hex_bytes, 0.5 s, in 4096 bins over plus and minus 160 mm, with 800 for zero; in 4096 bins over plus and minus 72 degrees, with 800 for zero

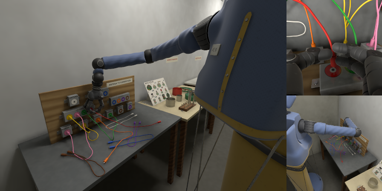R -371 448 956, -20 98 -8, -69 -20 -69, 2, tips 0 -15 159, 15 5 160, -15 13 160. Base. Camera 610, 0 31 95, 100 0 0

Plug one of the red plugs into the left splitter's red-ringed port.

7848068027FE806853FFF800800800800800800800800800800800800
